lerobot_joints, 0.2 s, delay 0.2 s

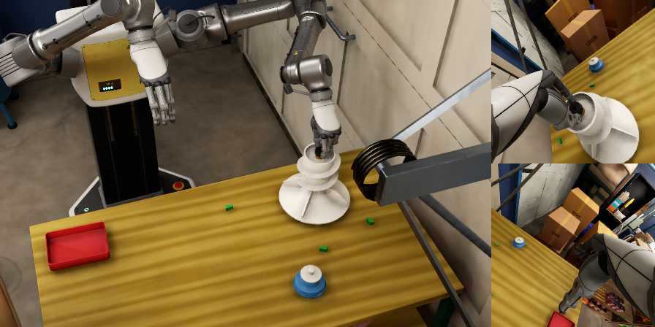R joints 118 39 -58 68 -100 102 -127, 614 11 528, 0 0 -100, 100 0 0, 104, tips 9 -10 133, 25 112 135, 7 113 135, -11 113 131. L joints 61 98 -60 119 75 -54 45, 605 462 218, -1 0 -100, -100 2 1, 12, tips 16 -32 134, 17 -72 135, 7 -48 68, -11 -47 60. Torso joints 632. Base. Camera 1828 -244 1544, -66 26 -70, 35 94 1
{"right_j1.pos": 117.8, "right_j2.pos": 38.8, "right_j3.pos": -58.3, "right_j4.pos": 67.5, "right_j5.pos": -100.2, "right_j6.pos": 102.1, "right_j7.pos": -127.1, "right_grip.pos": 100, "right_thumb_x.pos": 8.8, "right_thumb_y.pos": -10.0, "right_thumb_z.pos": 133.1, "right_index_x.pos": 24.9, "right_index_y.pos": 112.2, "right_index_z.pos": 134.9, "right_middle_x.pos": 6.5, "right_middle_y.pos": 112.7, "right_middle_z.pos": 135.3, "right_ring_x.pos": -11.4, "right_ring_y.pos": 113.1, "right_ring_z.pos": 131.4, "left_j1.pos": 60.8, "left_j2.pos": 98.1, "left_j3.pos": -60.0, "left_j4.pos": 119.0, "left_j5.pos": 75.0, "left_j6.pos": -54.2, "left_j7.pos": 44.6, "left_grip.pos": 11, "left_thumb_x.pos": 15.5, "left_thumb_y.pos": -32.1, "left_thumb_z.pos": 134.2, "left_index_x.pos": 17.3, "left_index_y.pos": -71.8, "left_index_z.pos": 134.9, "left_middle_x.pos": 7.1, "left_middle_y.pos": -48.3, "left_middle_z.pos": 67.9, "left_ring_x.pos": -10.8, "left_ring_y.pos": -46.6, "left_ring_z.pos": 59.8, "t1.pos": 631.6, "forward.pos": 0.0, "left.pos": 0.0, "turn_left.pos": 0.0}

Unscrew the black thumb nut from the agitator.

{"right_j1.pos": 117.8, "right_j2.pos": 38.9, "right_j3.pos": -58.2, "right_j4.pos": 67.6, "right_j5.pos": -100.1, "right_j6.pos": 102.1, "right_j7.pos": -127.1, "right_grip.pos": 100, "right_thumb_x.pos": 8.8, "right_thumb_y.pos": -9.9, "right_thumb_z.pos": 133.1, "right_index_x.pos": 24.9, "right_index_y.pos": 112.2, "right_index_z.pos": 134.9, "right_middle_x.pos": 6.5, "right_middle_y.pos": 112.7, "right_middle_z.pos": 135.4, "right_ring_x.pos": -11.4, "right_ring_y.pos": 113.1, "right_ring_z.pos": 131.4, "left_j1.pos": 61.3, "left_j2.pos": 98.0, "left_j3.pos": -59.6, "left_j4.pos": 118.9, "left_j5.pos": 75.3, "left_j6.pos": -55.2, "left_j7.pos": 45.0, "left_grip.pos": 12, "left_thumb_x.pos": 15.5, "left_thumb_y.pos": -31.0, "left_thumb_z.pos": 134.2, "left_index_x.pos": 17.2, "left_index_y.pos": -73.0, "left_index_z.pos": 135.0, "left_middle_x.pos": 7.1, "left_middle_y.pos": -48.3, "left_middle_z.pos": 67.8, "left_ring_x.pos": -10.8, "left_ring_y.pos": -45.8, "left_ring_z.pos": 60.4, "t1.pos": 631.6, "forward.pos": 0.0, "left.pos": 0.0, "turn_left.pos": 0.0}
